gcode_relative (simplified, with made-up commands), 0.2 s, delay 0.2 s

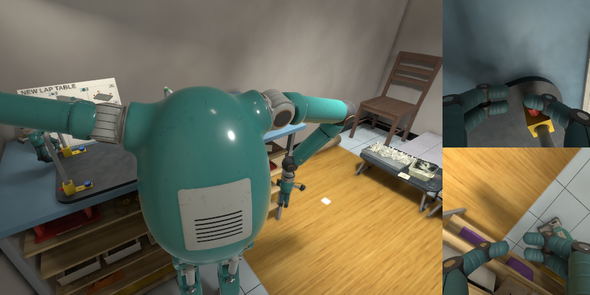R 138 -413 603, -1 -1 -100, -84 54 1, 18, tips 0 -18 130, 12 17 131, -12 17 131. L 405 586 879, 7 -21 -97, 99 -14 10, 18, tips 0 18 130, 12 -17 130, -12 -17 131. Base. Camera -604 87 1466, 82 -20 -54, -25 -97 -1

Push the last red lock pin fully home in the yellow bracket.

T2 G91 G1 X-1.7 Y8.0 Z0.1 A0.0 B0.0 C0.0 S18.5
